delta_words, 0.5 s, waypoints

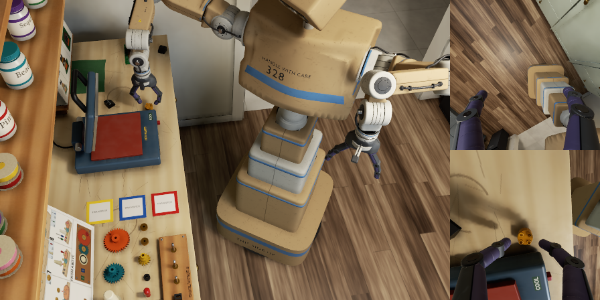R -286 1308 1215, 0 100 0, 100 0 -9, 47, tips 0 -32 146, 0 32 147. L 390 1084 757, 0 100 0, -90 0 43, 126, tips 0 75 146, 0 -74 147. Base. Camera 1356, 1 80 60, 100 -1 0

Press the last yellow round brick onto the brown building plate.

R down 25 near 1 close 18t500509500i500491500 L right 0 B500500500
